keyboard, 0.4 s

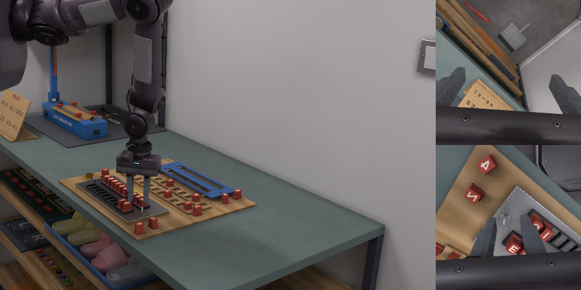R -183 606 1383, 0 100 -1, -99 0 14, 31. L -895 319 1827, 0 100 0, -99 0 13, 110. Base. Camera 683, 2 31 95, 100 -5 0

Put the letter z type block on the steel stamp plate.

R> d37 f5 s33 e37
